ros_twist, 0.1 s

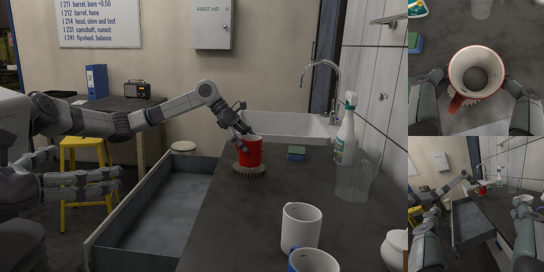R 447 -67 1107, 31 95 -7, 94 -32 -12, 126, tips 0 -75 146, 12 74 147, -12 74 147. L 695 516 966, 66 -19 -73, -27 -96 1, 70, tips 0 44 145, 12 -43 147, -12 -43 146. Camera 728 -474 1293, -18 94 -29, 98 19 1

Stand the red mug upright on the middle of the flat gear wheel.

right_twist: {linear: {x: 0.000, y: 0.000, z: 0.000}, angular: {x: 0.00, y: 0.00, z: 0.00}}
right_gripper: {position: 0.126}
right_thumb: {thumb_x: 0.000, thumb_y: 0.000, thumb_z: 0.000}
right_index: {index_x: 0.000, index_y: 0.000, index_z: 0.000}
right_middle: {middle_x: 0.000, middle_y: 0.000, middle_z: 0.000}
left_twist: {linear: {x: 0.008, y: 0.057, z: -0.057}, angular: {x: 0.00, y: 0.00, z: 0.00}}
left_gripper: {position: 0.055}
left_thumb: {thumb_x: 0.000, thumb_y: 0.000, thumb_z: 0.000}
left_index: {index_x: 0.000, index_y: 0.000, index_z: 0.000}
left_middle: {middle_x: 0.000, middle_y: 0.000, middle_z: 0.000}
